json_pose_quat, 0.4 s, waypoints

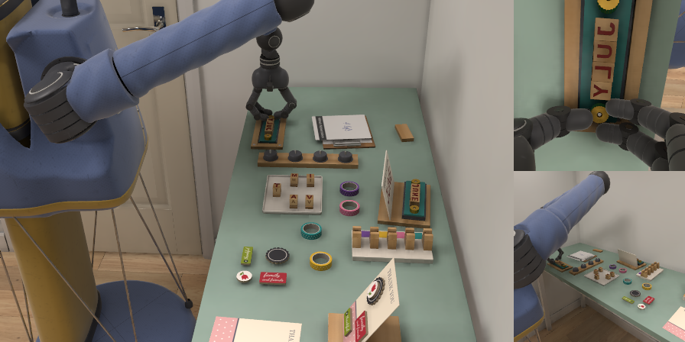R 529 285 20, 0 0 -100, -100 6 0, 8, tips 0 -19 158, 15 16 160, -15 7 158. Base. Camera 575 -1553 985, -5 84 -53, 100 3 -4
{"arm": {"position": [0.529, 0.285, 0.020], "rotation": [0.001, 0.685, -0.728, 0.000], "gripper": 0.008, "thumb": [0.000, -0.019, 0.158], "index": [0.015, 0.016, 0.160], "middle": [-0.015, 0.007, 0.158]}, "base": [0.000, 0.000, 0.000]}

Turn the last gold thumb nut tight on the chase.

{"arm": {"position": [0.531, 0.285, 0.020], "rotation": [0.002, 0.586, -0.810, -0.001], "gripper": 0.000, "thumb": [0.000, -0.006, 0.151], "index": [0.015, 0.003, 0.154], "middle": [-0.015, 0.001, 0.155]}}
